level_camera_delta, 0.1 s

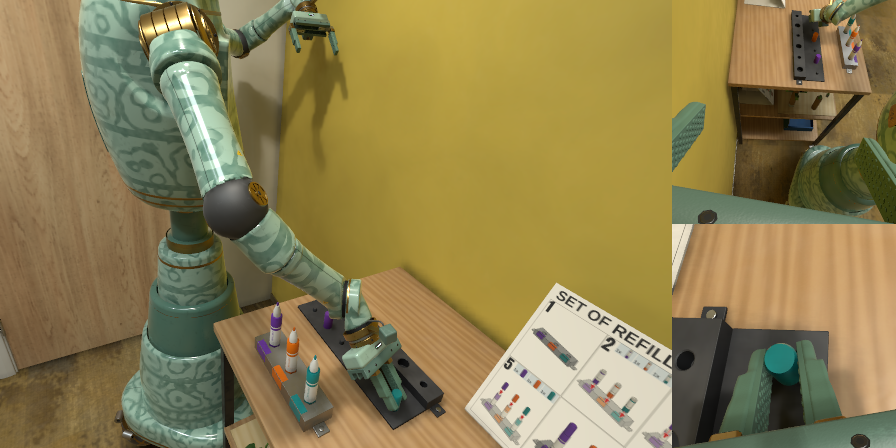R 188 606 478, 54 71 -46, -66 2 -75, 20. L -48 72 1250, 33 64 -69, -91 3 -41, 110. Base. Camera 636, 6 46 88, 99 -12 0

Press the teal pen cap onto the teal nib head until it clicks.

R499476499500501500480
